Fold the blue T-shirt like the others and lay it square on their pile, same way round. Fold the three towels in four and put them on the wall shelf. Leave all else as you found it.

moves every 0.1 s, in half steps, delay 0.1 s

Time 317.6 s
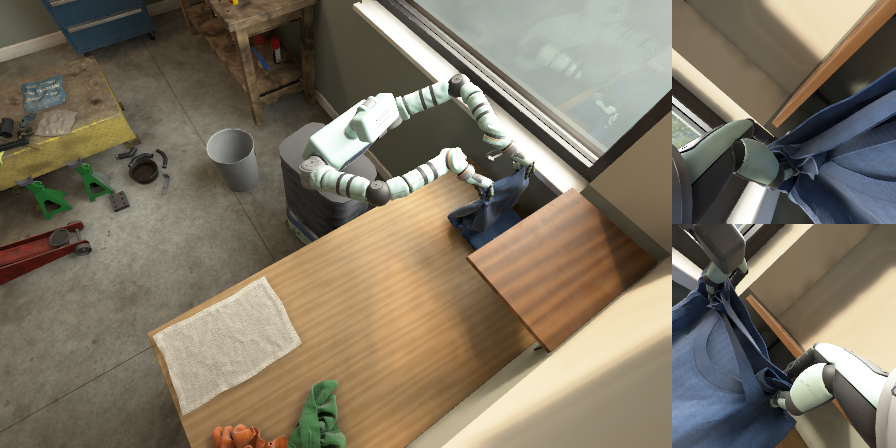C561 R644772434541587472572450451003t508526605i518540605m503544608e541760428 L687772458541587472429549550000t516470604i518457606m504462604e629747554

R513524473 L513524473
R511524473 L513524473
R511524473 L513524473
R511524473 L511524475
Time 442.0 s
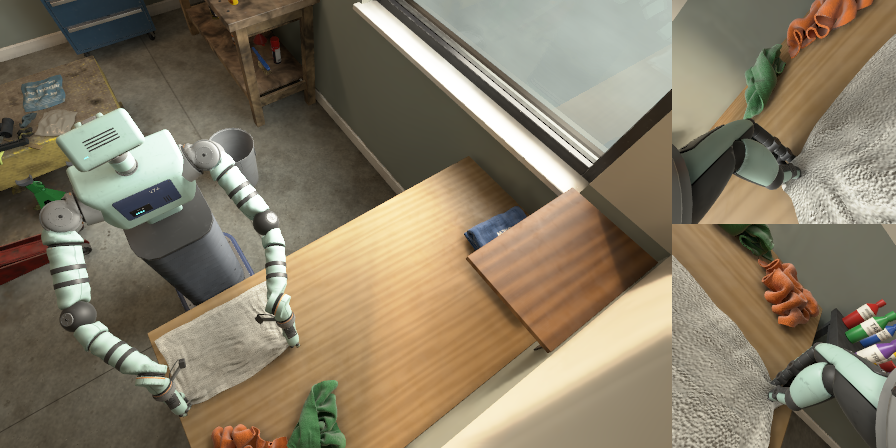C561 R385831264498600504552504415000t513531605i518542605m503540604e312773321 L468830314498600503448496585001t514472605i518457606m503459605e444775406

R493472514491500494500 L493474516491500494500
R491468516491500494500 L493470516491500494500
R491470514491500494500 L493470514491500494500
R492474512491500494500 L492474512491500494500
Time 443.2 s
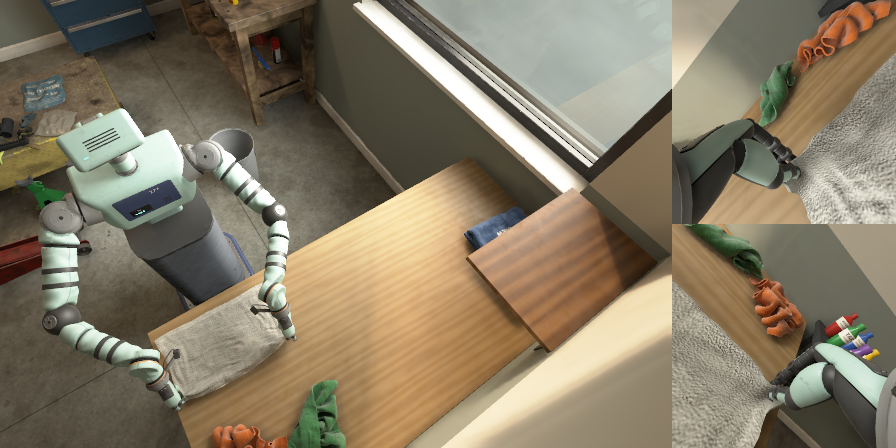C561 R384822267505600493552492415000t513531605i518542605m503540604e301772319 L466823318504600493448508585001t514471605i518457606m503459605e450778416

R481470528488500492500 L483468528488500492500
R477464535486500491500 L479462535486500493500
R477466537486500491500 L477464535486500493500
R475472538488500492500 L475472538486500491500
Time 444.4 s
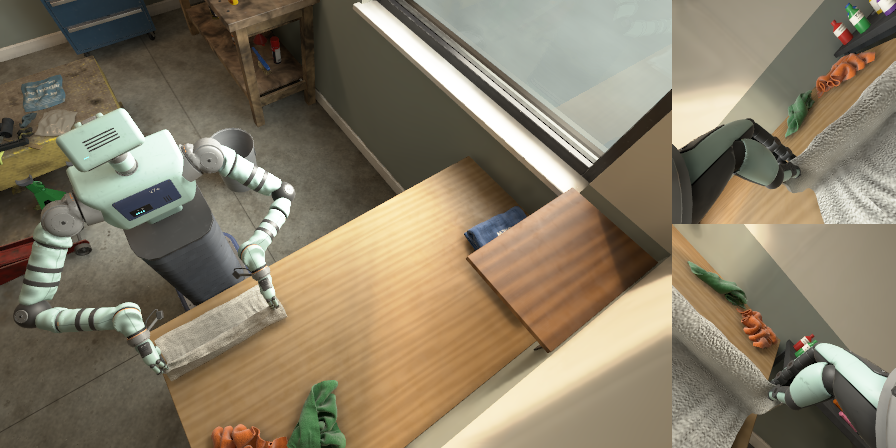C561 R368810291522591465548459422000t514531605i518542606m504540604e273778325 L451809342521591465452541578000t514471605i518456606m504459605e455787445

R469506547488500492500 L469506547488500492500i495532479e487520546
R471508545488500492500 L471508545488500492500e483520544
R472512543491500494500 L472512543489500494500e482518542
R474518542491500494500 L474516540491500496500
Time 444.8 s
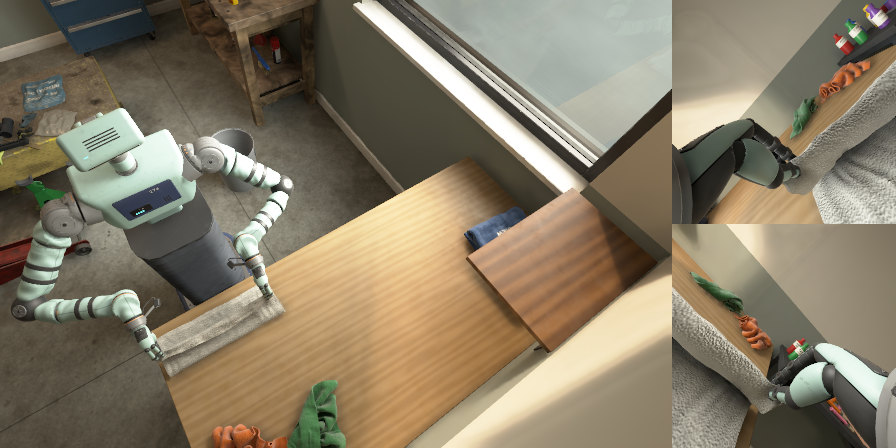C561 R362811301527586457545450426000t514532605i518543606m504540605e265782331 L445811352526586457455551574000t514470604i518456606m503459605e453792455

R475520538491500494500e479518525 L477520537493500495500t506457472
R477520535493500495500e480514522 L479522535493500493500
R479520535493500495500e483516524 L479522535493500495500
R482520530493502495500 L480520531493500495500
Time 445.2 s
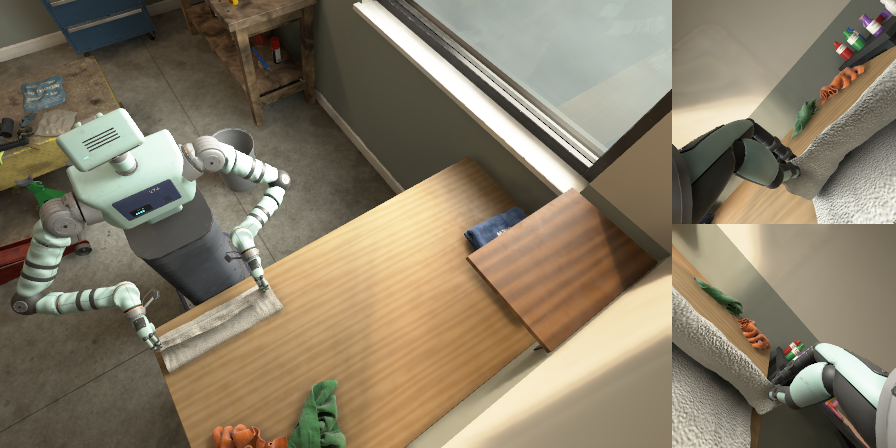C561 R357816309530582452543443430000t514532605i518543606m504540605e260786337 L440816360529582452457557571000t514470604i519456606m503459605e449795465

R483520526495500497500 L483520526
R484520524495500497500 L484520524495500497500
R486520521495500497500 L486518523493498497500
R491510514 L491510514
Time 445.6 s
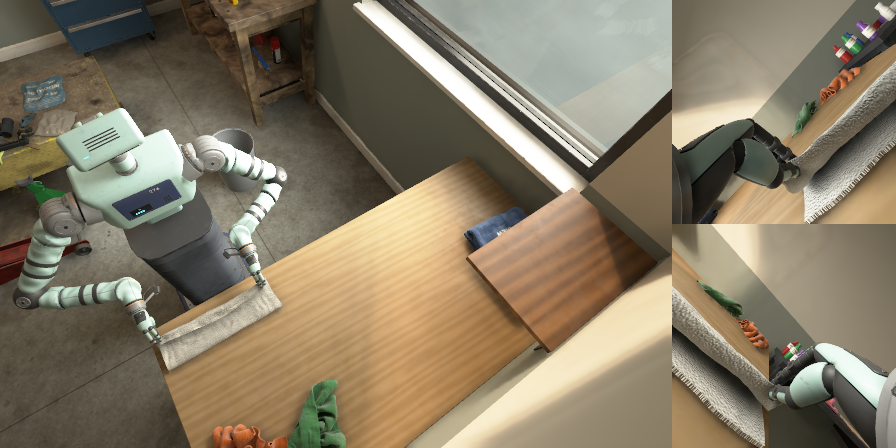C561 R354821314532579449541439432000t514532605i518543606m504540605e256790342 L437821365532580448459561568000t513470604i519456606m503458605e445798471

R495502507498500500500 L497502505500500498500
hold
R500498500 L500498502
hold
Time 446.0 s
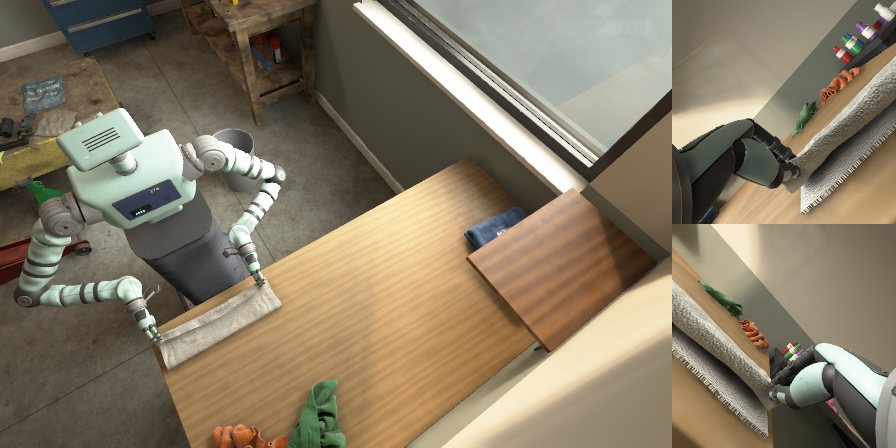C561 R353822316532579448541438433000t514532605i518543606m504540605e255791344 L436822366532579448459561567000t513470604i519456606m503458605e443799473

hold
hold
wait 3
R506482489504500501500 L506482489503500504500e515490483
R514466479507500505500 L514466477507500505500
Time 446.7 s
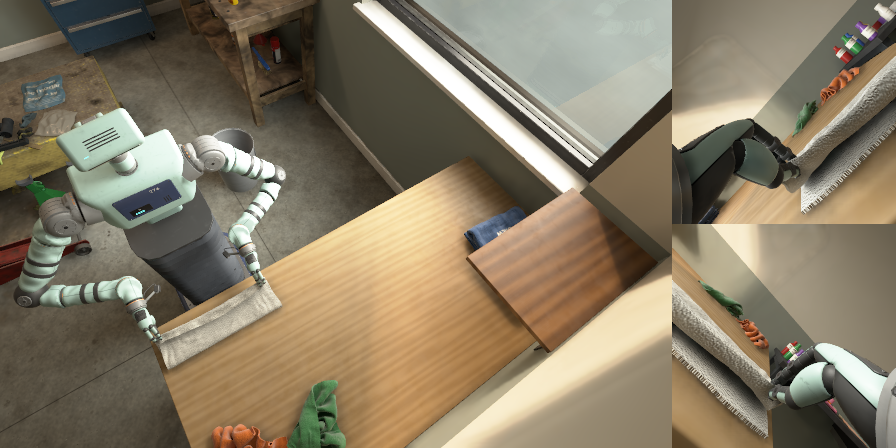C561 R353822315532579448541439432000t514532605i518543606m504540605e255791344 L436821366532579448458561568000t513470604i519456606m503458605e443799473

R517462474509500506500 L517462474509500506500
R517462474509500506500 L517462474509500506500
R517464474509500506500e522478467 L515464472509500506500
R519468474509500506500e524476466 L517468472509500506500
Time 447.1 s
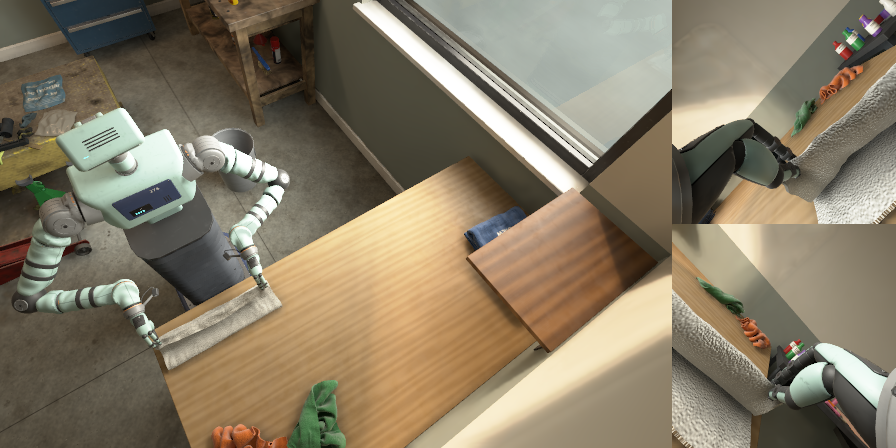C561 R357814309528584454544446428000t514532605i518543606m504540605e259787339 L440814360528584454456554572000t513470604i519456606m503459605e448796466

R521474471509500506500 L518474470509500506500
R520476469509500506500 L520478469509500506500
R520478469509500506500 L520480469509500506500
R519482472509500504500 L517482472509500506500
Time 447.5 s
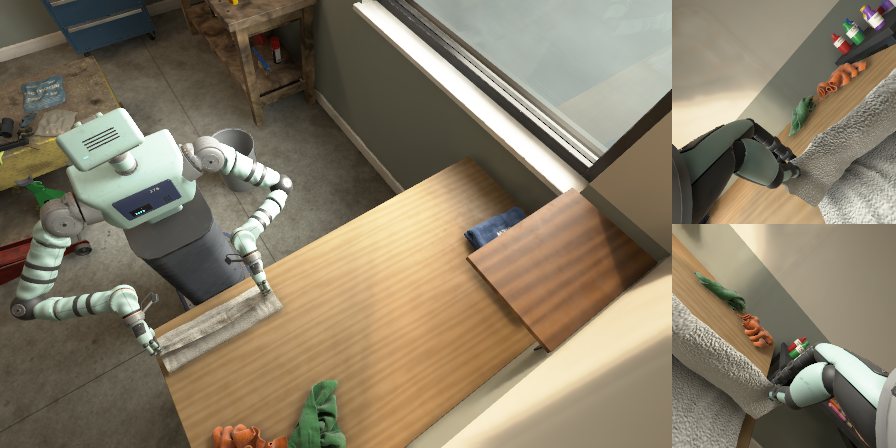C561 R361810302524589461546454424000t514532605i518543606m504540605e264783332 L444809353524589461453546576000t513470605i519457606m503459605e451793457

R507500493 L505500493504500501500
R493518514498500498500 L493518514498500498500e497504513
R484524524495500497500 L484524524495500497500e493510524
R484526524495500497500 L483526524495500497500e488514523
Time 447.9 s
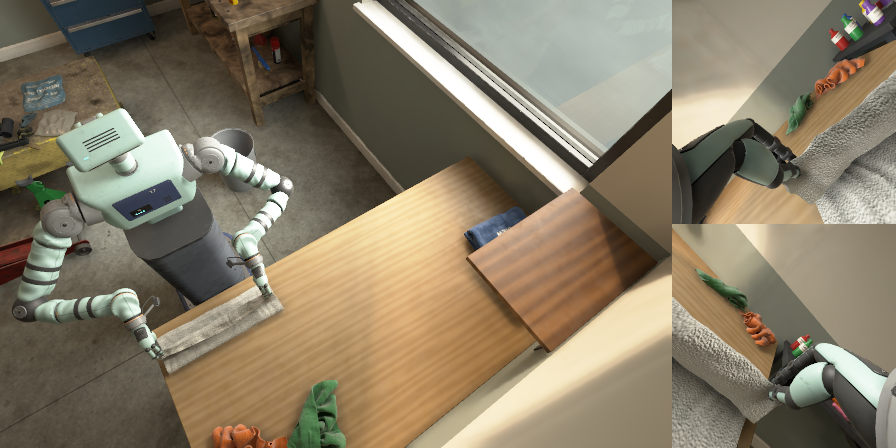C561 R362812301523590462547456423000t514532605i518543606m504540605e266782331 L444811352523590462453544577000t513470605i519457606m503459605e452792454

R486526521495500497500 L486526519495500497500
R489526517496500499500e490510512 L489526517
R491526514498500498500 L491526514498500498500
R492524512498500498500 L492526512498500498500
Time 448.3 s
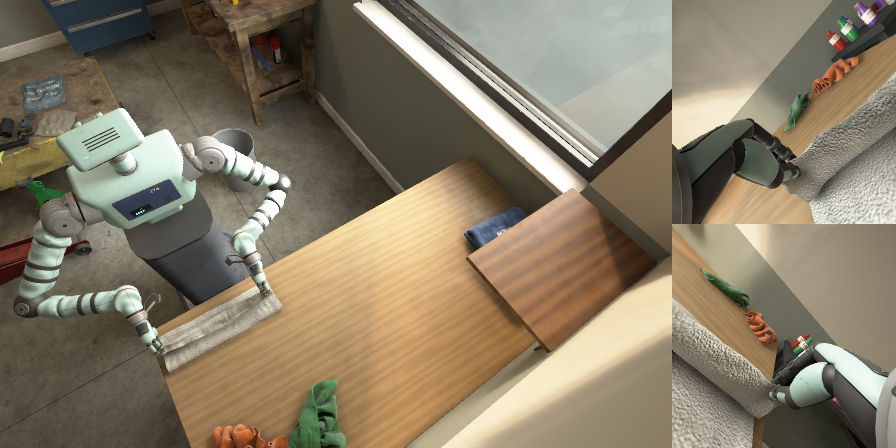C561 R359818305525588460546453425000t514532605i518543606m504540605e263786335 L442817356525588460454547575000t513470605i519457606m503459605e450795460

R493524514498500498500 L492524512498500498500
R492524512498500498500 L490524512498500498500
R492524512498500498500 L492524512498500498500
R492522512498500498500 L492522512498500498500
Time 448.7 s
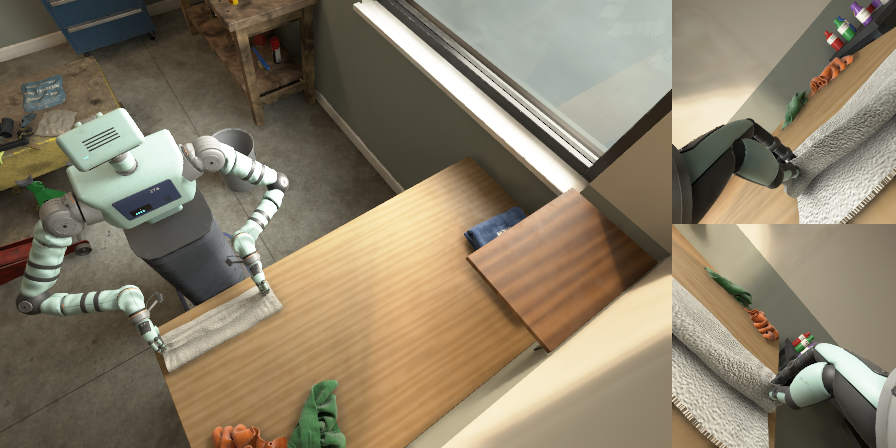C561 R358824308526587458545451426000t514532605i518543606m504540605e262789338 L440823358526587458455549574000t513470605i519457606m503459605e447797463

R496512509 L495512507
hold
hold
L498498502
L498498502
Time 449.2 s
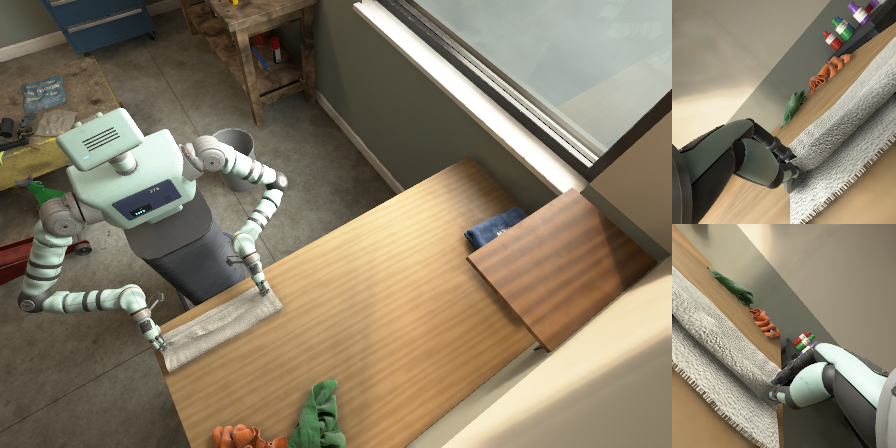C561 R357826309526587458545450426000t514532605i518543606m504540605e261790340 L439826359526587458455550574000t513470605i519457606m503459605e446798465

hold
Rt506542472i496471481 Lt506457473
R498496500502500502500t504534481i497479488m500493495 L500496500500500502500t504465481i496523487m501508494
R500494500505500503500t500508496i499501498m499511500 L500494500503500504500t501490496i499500499m500491500
R500492500505500503500t499483500i500523501m500522501 L500492500507500503500t499515500i500479500m500478500
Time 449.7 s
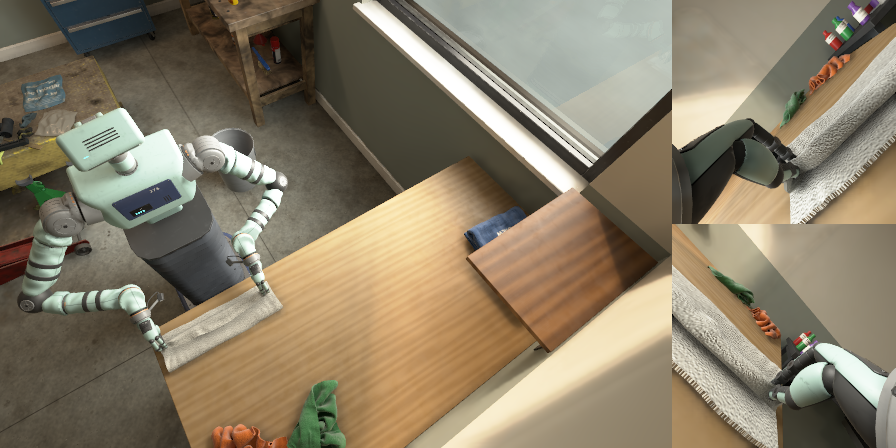C561 R357826309525588459546452425000t513532605i518543606m503540604e261790339 L439826359525587458454549574001t514470605i519456606m503458605e446798465

R500492500505500503500t499476500i499525499m500526501 L500492500507500503500t499522500i499475499m500475500
R498492500507500503500t500473500i499525498m502522500e504488489 L500492502505500505500t499525500i499475498m501478499
R498492502507500505500t500487500i500510499m501511500 L498492502505500505500t500513500i499489499m500490500
R500492502505500505500t500497500i500502500m501504500 L498490500507500503500t500503500m500497500
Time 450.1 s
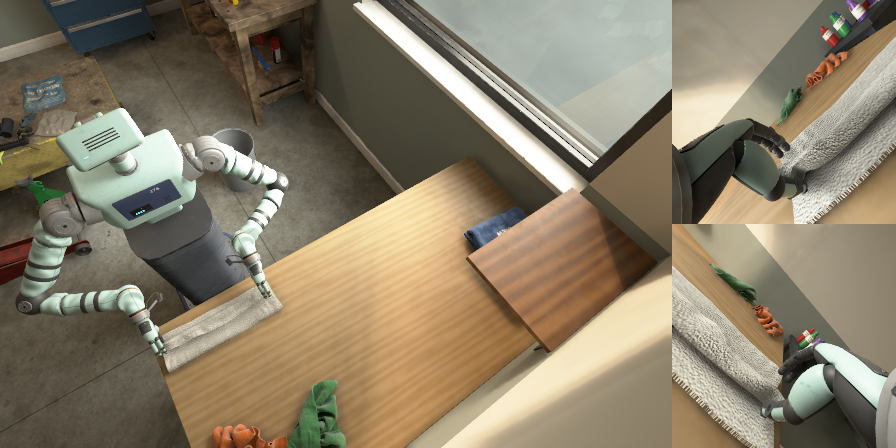C561 R357825309523590463547456423046t513510605i517569605m503568605e261788338 L439825359522590462453544577046t513490605i518431605m504431605e447797463

R500492502505500503500 L500492500507500503500i500502500m500501500e510492488
R500492500507500503500m500499500 L500492500507500503500
R500492500507500505500 L500492500505500505500
L500494502503500504500
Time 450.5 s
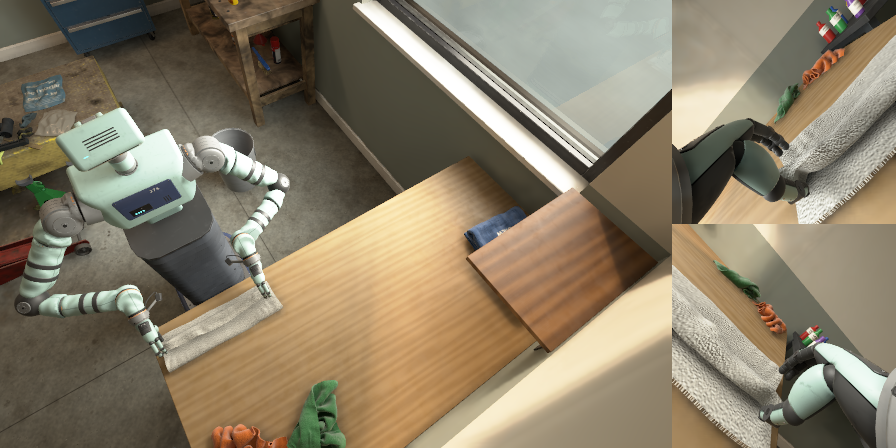C561 R357824309520592467548461421046t512510605i518569605m504569605e262787336 L439824359520592467452539579047t513490605i518431605m503431605e448796461

hold
L498496502
hold
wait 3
R500488498511500506500 L502488500512500508500
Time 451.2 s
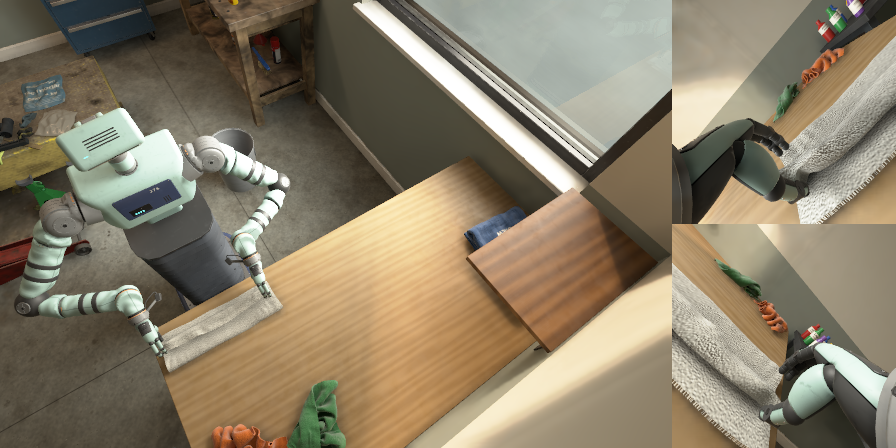C561 R357824309520593468548463421046t512510605i518569605m504569605e263787336 L440824359519593468452538579046t513490605i518431605m504431605e449796461

R501478494523500514500 L504478497523500514500
R501474494526500517500 L505474495528500517500
R501476494526500517500 L505474495528500517500
R503480495528500517500e526468468 L505478495526500517500
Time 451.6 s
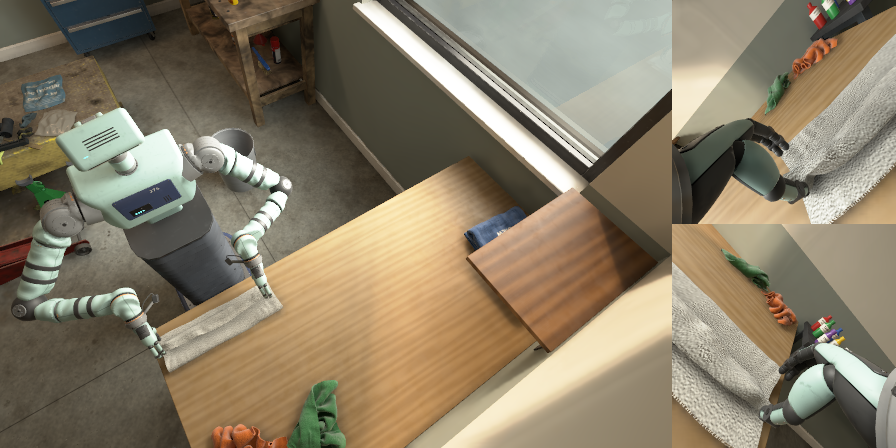C561 R357820308510598483551480416046t512510605i518569605m504568605e265783331 L440820359510598484449519584046t513490605i518432605m504431605e451793455

R503486495528500517500e528468470 L503486495526500517500
R505494493526500517500 L505494493526500517500
R506498491526500517500 L506498491526500517500
R506500491528500517500 L506500491526500517500
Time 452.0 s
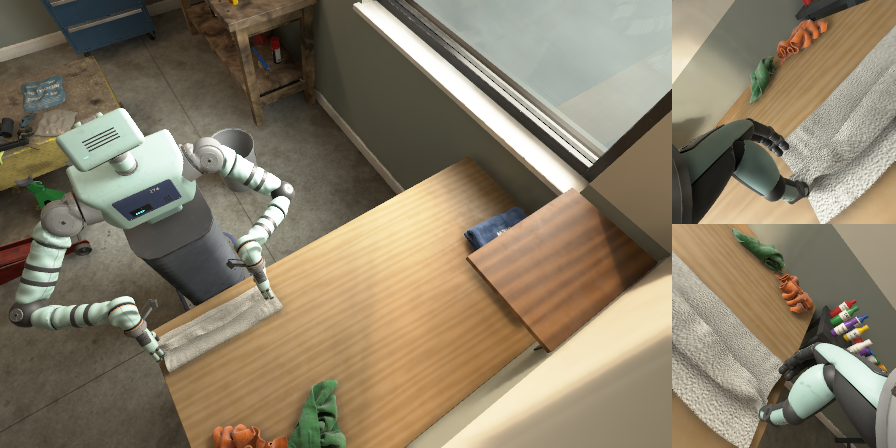C561 R358819307498600504552505415046t512510605i518569605m504568605e271777325 L441818358497600504448495585046t513490605i518432605m504431605e454789446

R505502493528500517500 L505500493526500517500
R505504493526498515500 L505502493526500515500
R505506493524500516500 L505506493523500514500
R503510495519500512500 L503510495521500512500
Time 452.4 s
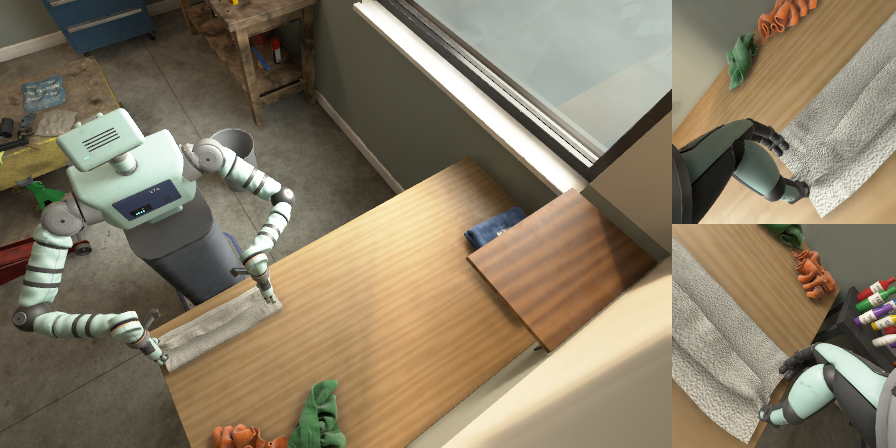C561 R359820305486596524550528418046t512510605i518569605m504568605e278773321 L442819356485596524450472582046t513490605i518432605m504431605e455785437

R502514498514500509500 L500514498517500511500
R498514502512500508500 L498514502512500508500
R497510507509500506500 L497510505507500505500
R494506511 L494506511
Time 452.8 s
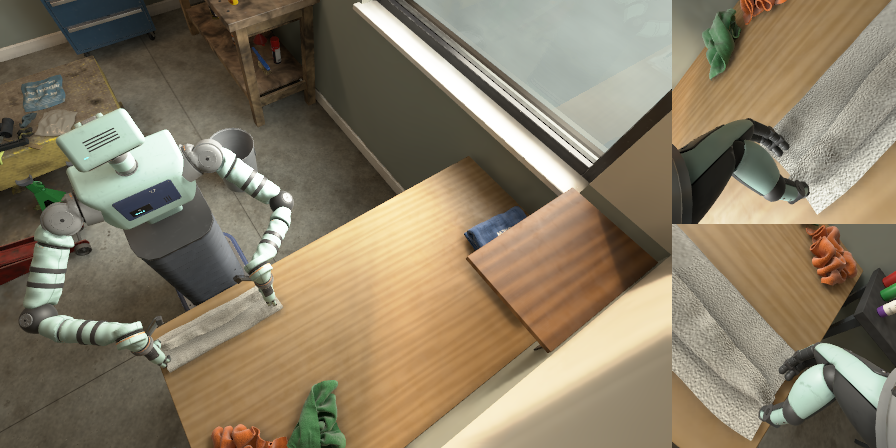C561 R359823305479591535548541422046t512510605i518569605m504568605e283773320 L442823356479591535453459578046t513490605i518432605m504431605e455783432

R491502514 L491504514
R489500515 L489502517500500500500
R489500517 L491500516
R491500516 L491498516
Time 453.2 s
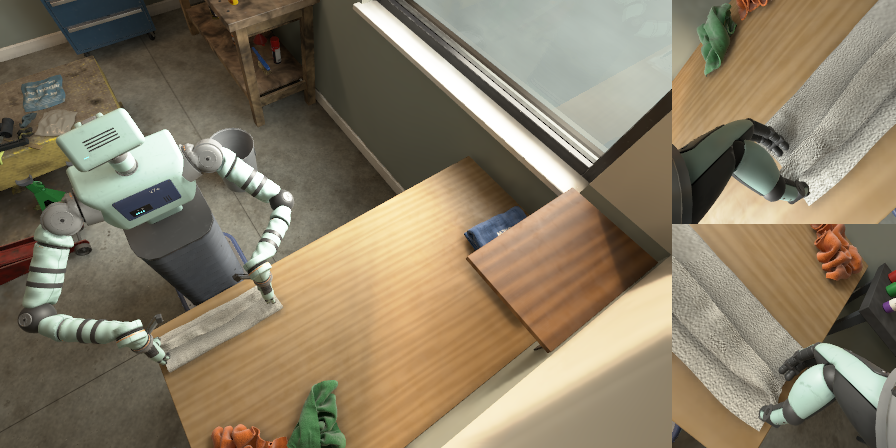C561 R357824308478591536547542423046t512510605i518569605m504568605e282773321 L440824359478591536453458577046t513490605i518432605m504431605e455784433

R491498516 L491498516
R491496514 L491496514
R491496514 L491496514
R494496509 L494496509
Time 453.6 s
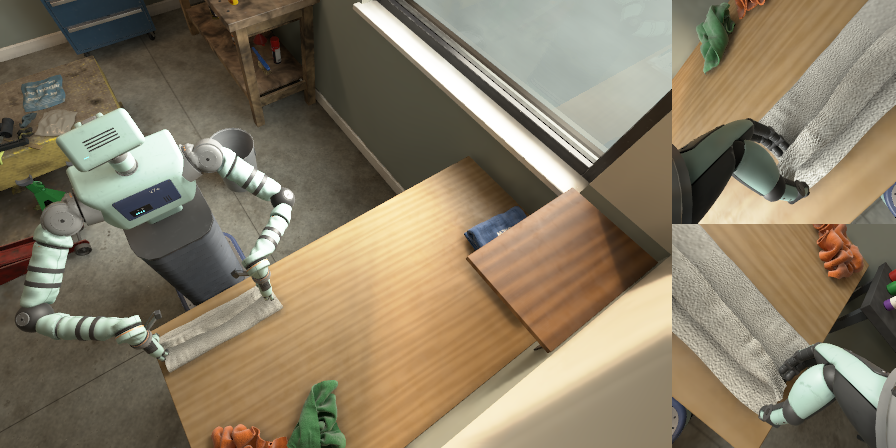C561 R355825311478591536547542423046t512510605i518569605m504568605e279773321 L439824362478591536453458577046t513490605i518432605m504431605e456784436

hold
hold
R500498502
hold
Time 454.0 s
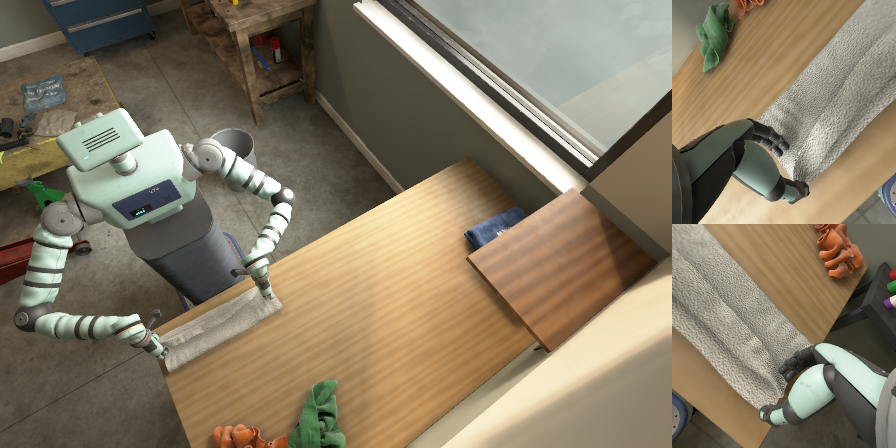C561 R355825312478591536547542423046t512510605i518569605m504568605e279773321 L438824362478591536453458577046t513490605i518432605m504431605e456784437

hold
hold
R500498502
L498498502
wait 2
R504496497 L497496505498500498500
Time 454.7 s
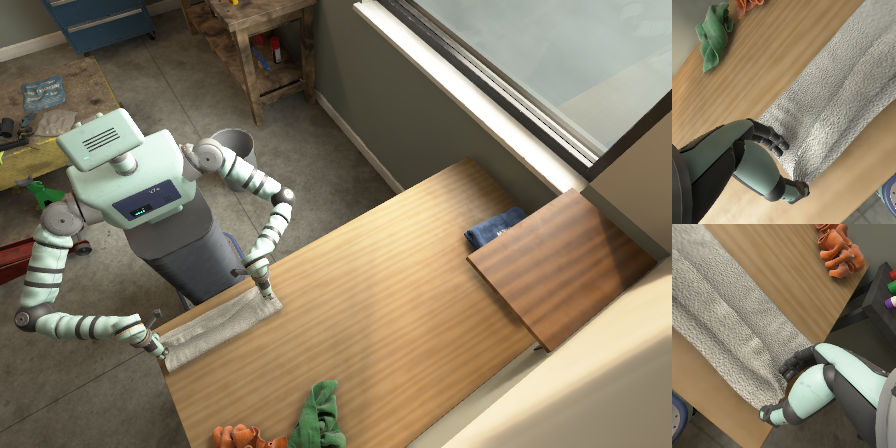C561 R355825312478591536547542423046t512510605i518569605m504568605e279773321 L438824362478591536453458577046t513490605i518432605m504431605e456784437

R509496494 L494498509
R513498493 L492498512495500497500
R513498493 L494498511493500497500
R511498496 L492498512493500497500
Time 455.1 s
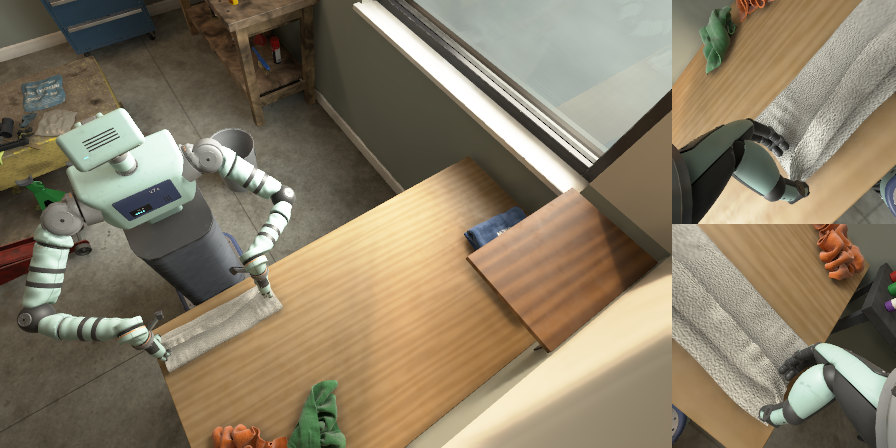C561 R358825310478591536547543423046t512510605i518569605m504568605e281773321 L437824364480592533452461579046t513490605i518432605m504431605e456785439

R510500498 L491498514493500495500
R510502498 L491498514493500493500
R510504498 L491498514493500493500
L494496509495500497500
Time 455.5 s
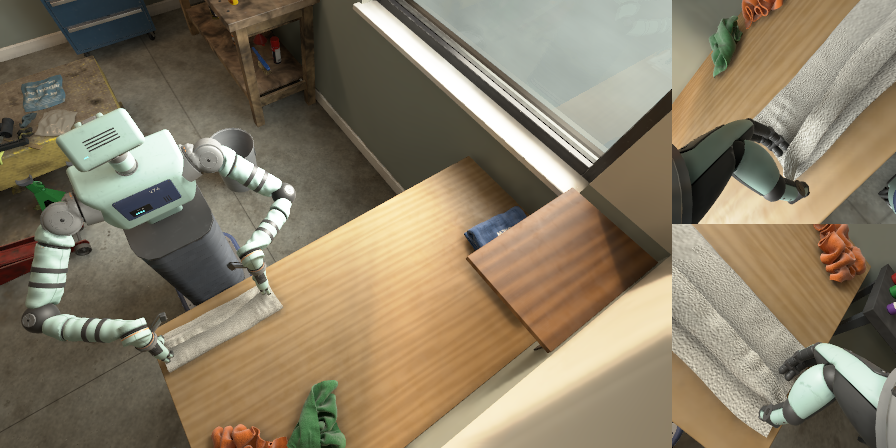C561 R360826309478590536547543423046t512510605i518569605m504568605e284774321 L436825366483595528451467581046t513490605i518432605m504431605e456786443

L497496505
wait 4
R498496500
hold
hold
hold
R495500503495500497500
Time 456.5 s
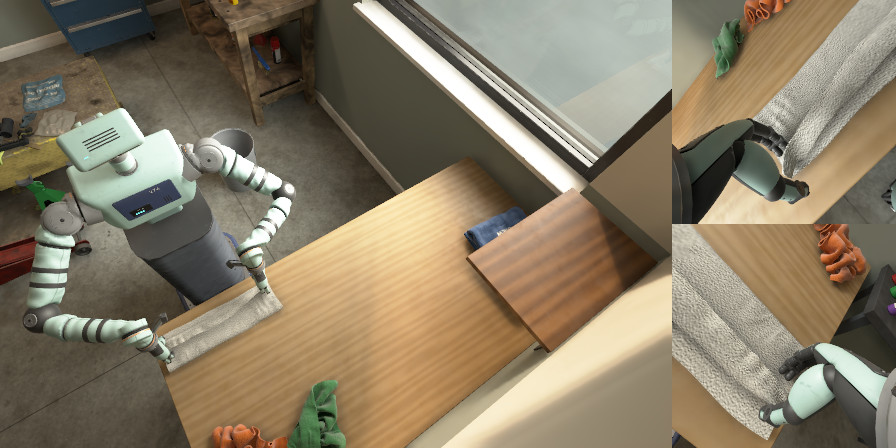C561 R360826309478591536547542423046t512510605i517569605m504568605e284774321 L435825367484595527450469581046t513490605i518432605m504431605e456786444

R489502506493500495500
R489502508493500495500
R490500510
R490498510
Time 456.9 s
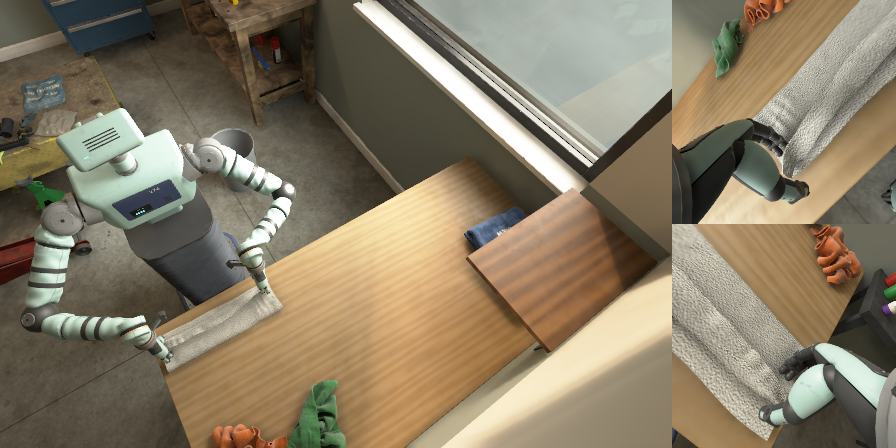C561 R359827309481593532548538421046t512510605i517569605m504568605e281775322 L435825367484595527450469581046t513490605i518432605m504431605e456786444

R490498510
R492500512
R492500512
R490498512m499501500
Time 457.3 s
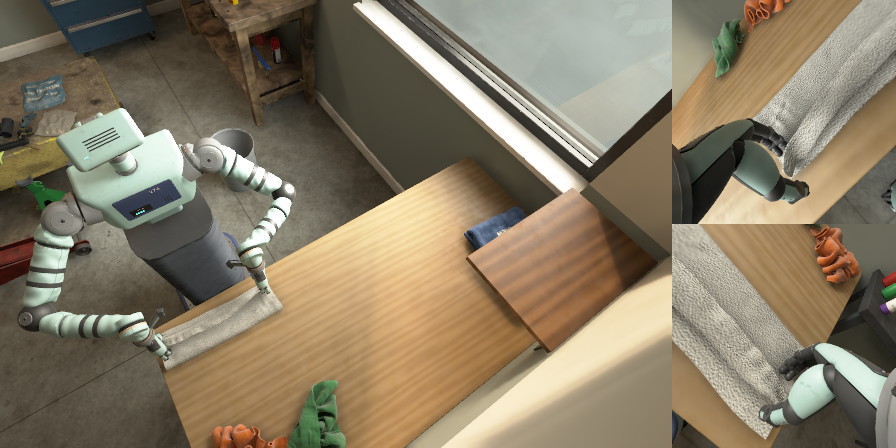C561 R357827311481593532548537421046t512510605i517569605m504568605e279775322 L435825367484595527450469581046t513490605i518432605m504431605e456786444

R490496512
R492498512i501499500
R492498512
R490496512
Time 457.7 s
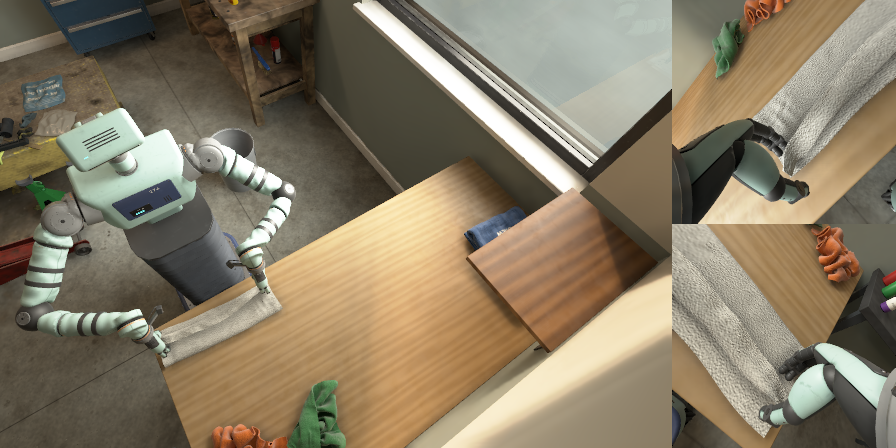C561 R356827314481593532548537421046t512510605i518569605m503569605e278775322 L435825367484595527450469581046t513490605i518432605m504431605e456786444

R492498510m500500501
R495498507
hold
Ri499500500
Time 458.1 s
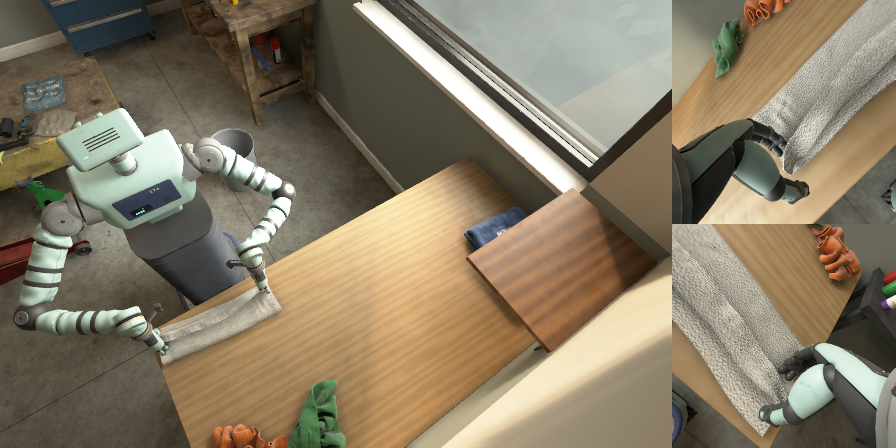C561 R354827315481593532548537421046t512510605i518568605m503569606e276775323 L435825367484595527450469581046t513490605i518432605m504431605e456786444

hold
hold
R503498495m501500500
R508498488
R509498486m501500499
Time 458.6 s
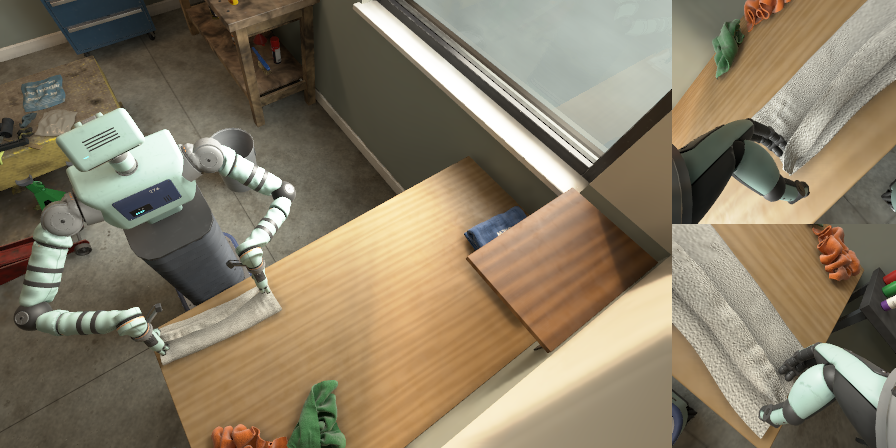C561 R355827315481593532548537421045t512510605i518568605m503568606e277775323 L435825367484595527450469581046t513490605i518432605m504431605e456786444

R509498486
R509496486m500501500
R507496486
R507498486m499502500
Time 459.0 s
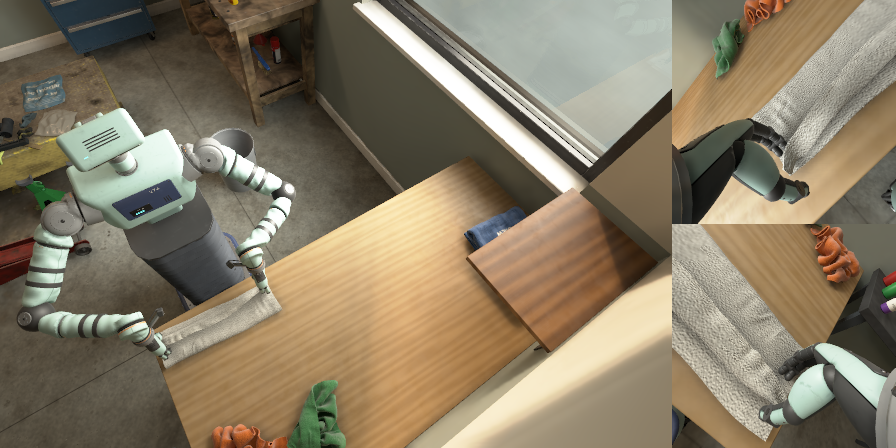C561 R357827311481593532548538421045t512510605i517568605m504568605e279775322 L435825367484595527450469581046t513490605i518432605m504431605e456786444

R507498486
R507494493498500498500
R506492501i501501500
R505492505495500497500
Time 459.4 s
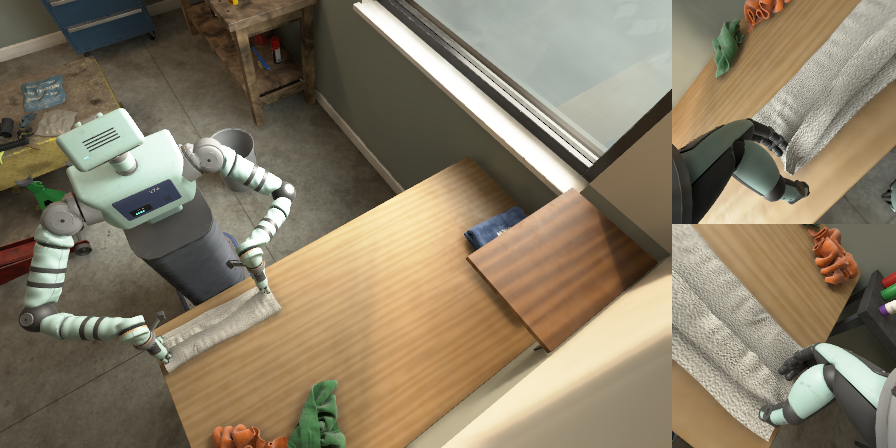C561 R359827309481593532548537421046t512510605i517568605m503569605e281775322 L435825367484595527450469581046t513490605i518432605m504431605e456786444

R503492504495500497500i500501500m500500501
R500494502
R500496502m500499500
R500496502
hold
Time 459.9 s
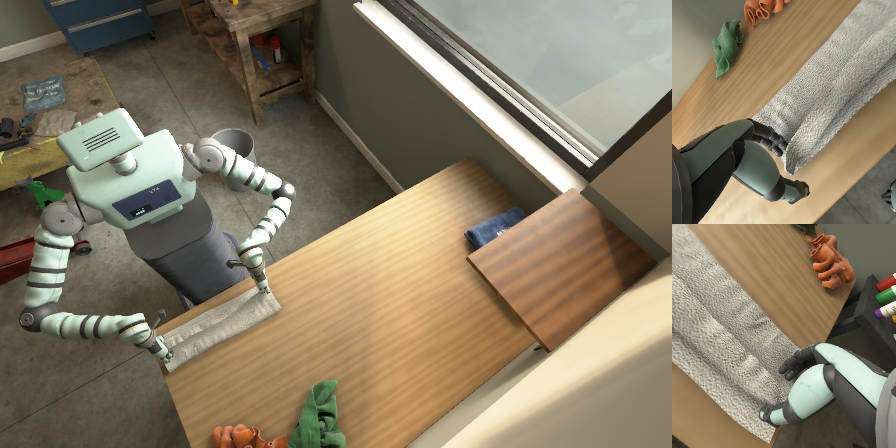C561 R360826309482594530549534420046t512510605i518569605m503569605e281775321 L435825367484595527450469581046t513490605i518432605m504431605e456786444

hold
L500498500498500498500t500498500i500503500m500503500
L500498500495500497500t500495500i500505500m500505500
L500498500495500497500i500505500
L502496500495500497500t500496500i500505500m500505500
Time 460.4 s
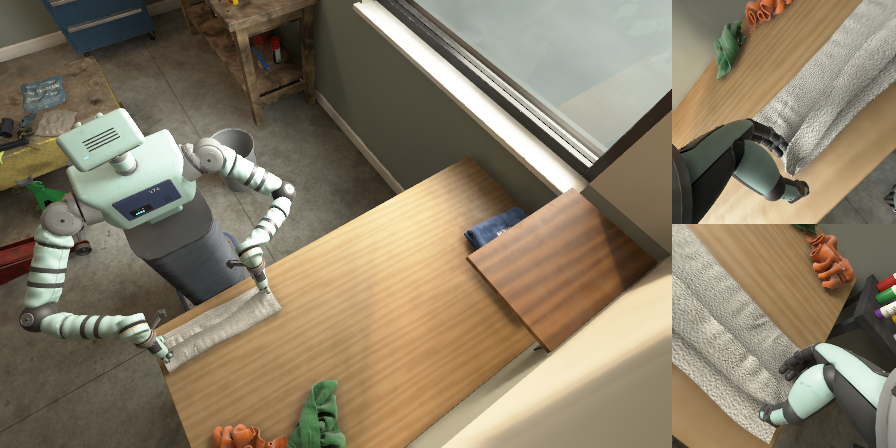C561 R360826309482594530549534420046t512510605i518569605m503569605e281775321 L435825367485596525450471582042t513489605i518434605m504433605e456787445

L502496500495500497500t500496500i500504500m500505500
L500498500495500497500t500496500i500504500m500505500
L500498500496500499500t500496500i500504500m500505500
L500498500495500497500t500495500i500504500m500505500
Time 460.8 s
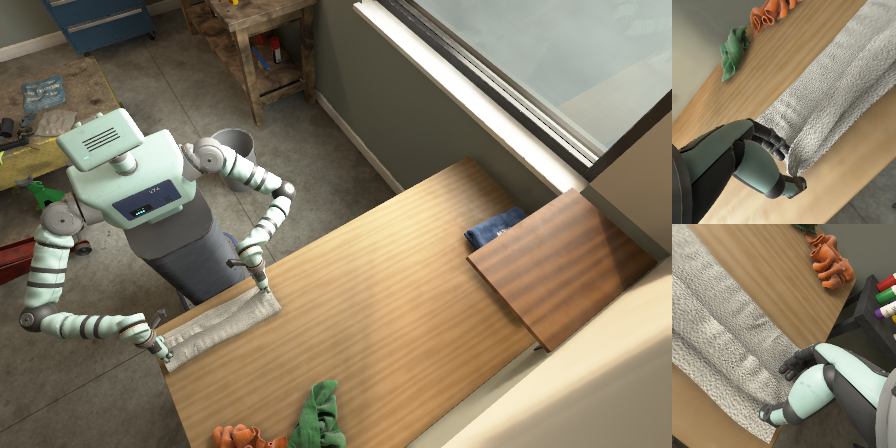C561 R360826309482594530549534420046t512510605i518569605m503569605e281775321 L436825366487597522449475582032t513484605i517439605m504439605e455787446

L502498500495500497500t500495500i500504500m500505500
L500498500495500497500t500495500i500504500m500505500
L502498500495500497500t500495500i500504500m500505500
L502498500495500497500t500495500i500504500m500505500
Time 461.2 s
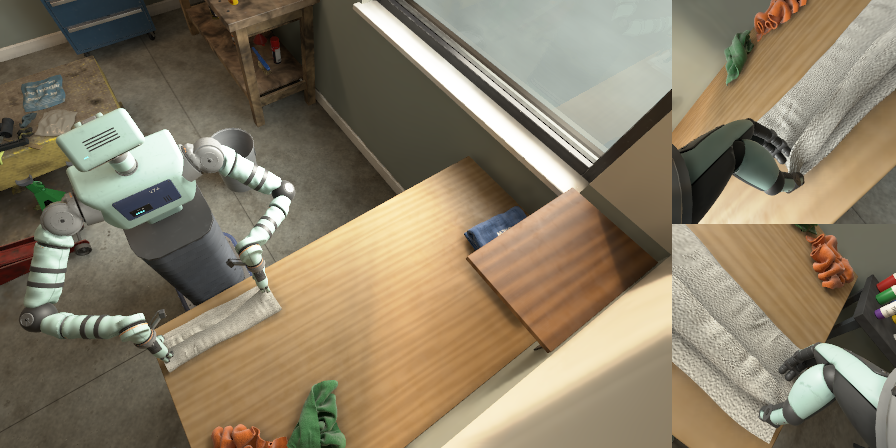C561 R360826309482594530549534420046t512510605i518569605m503569605e281775321 L436825366489598519449478583021t513479605i517444605m504445605e455788447

L500498500495500497500t500494500i500504500m500505500
L500498500496500499500t500495500i500504500m500505500
L500496502498500498500t500494500i500504500m500505500
Lt500494500i500504500m500505500
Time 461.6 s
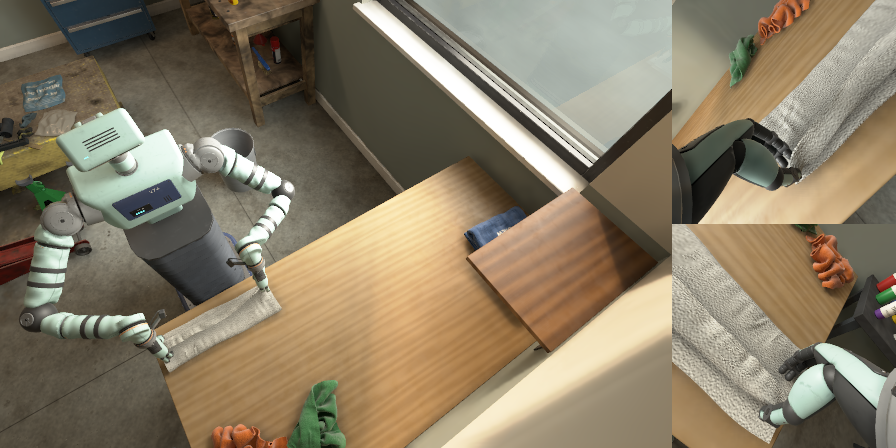C561 R360826309482594530549534420046t512510605i518569605m503569605e281775321 L437825365490598515449482584010t513473605i517449605m504451605e455789448

Lt500494500i500504500m500505500
L498498500t500494500i500505500m500505500
Lt500493500i500505500m500505500
Lt500492499i500506500m500506500
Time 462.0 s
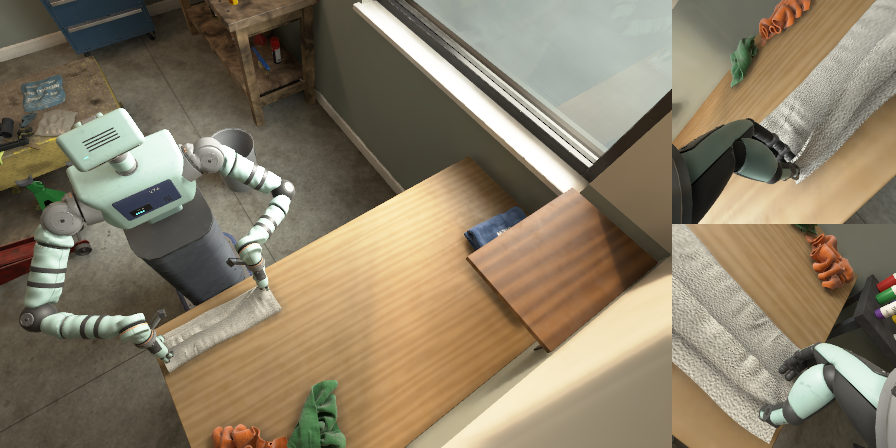C561 R360826309482594530549534420046t512510605i518569605m503569605e281775321 L437825365491598515449482584001t513468605i518452606m504456606e455789448

Lt500495499i500507499m500506499
Li500508498
Lt500488497i500506498m500505497
Lt501480494i499509496m501506496
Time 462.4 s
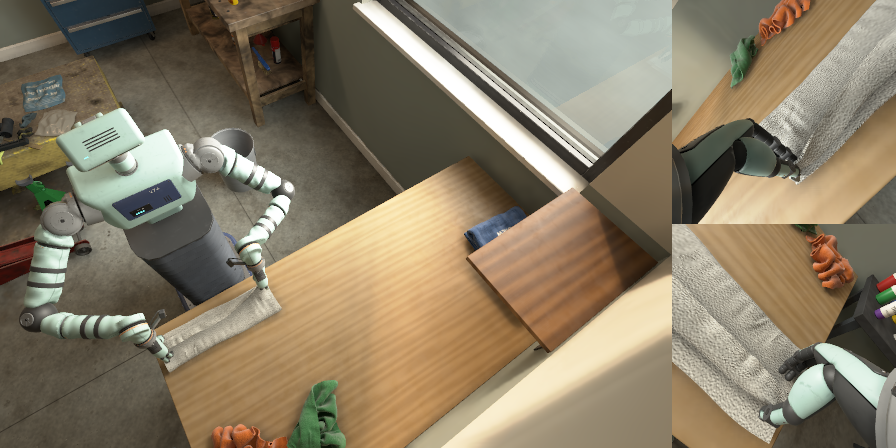C561 R360826309482594530549534420046t512510605i518569605m503569605e281775321 L437825365491598515449482584000t513469607i518455606m503459607e455789448

L498494502495500497500t502474491i498512495m501508495
L497490507486500491500t502473491i498513495
L496488509479500488500
L494486509477500486500
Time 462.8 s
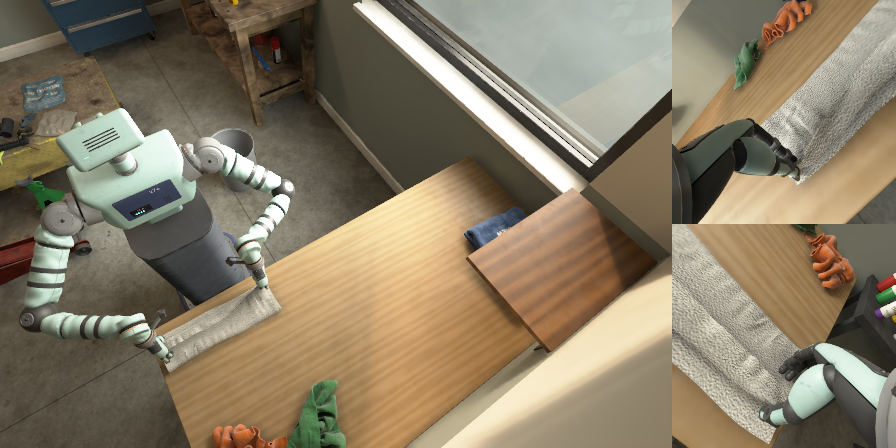C561 R360826309482594530549535420046t512510605i518569605m503569605e281775321 L437824365494599510448488585000t512468606i518457606m503460606e454789450

L495486507479500486500t503474491
L495488507479500486500
L495490507477500486500
L495490507479500486500
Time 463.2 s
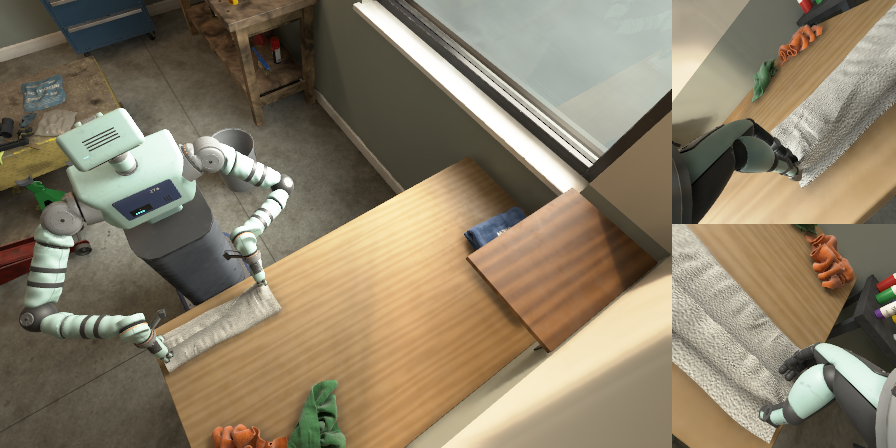C561 R360826309482594530549534420046t512510605i518569605m503569605e281775321 L436822366504600493448508585000t511467606i518458606m502460606e453792457

L493490507479500486500
L496490509477500486500
L496490509477500486500
L496492509479500486500
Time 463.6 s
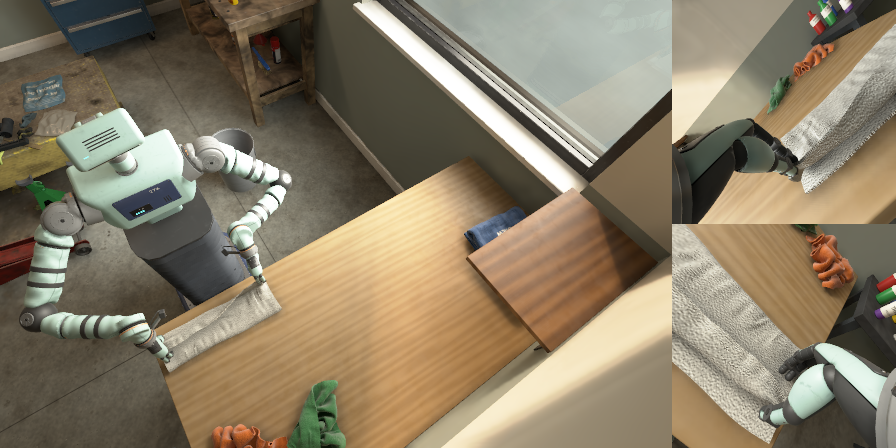C561 R360826309482594530549535420046t512510605i518569605m503569605e281775321 L436820367514596476450528582000t511466606i518458606m502460606e450794464

L495492507479500486500
L495492507479500486500
L495494507483500489500
L497496505491500494500
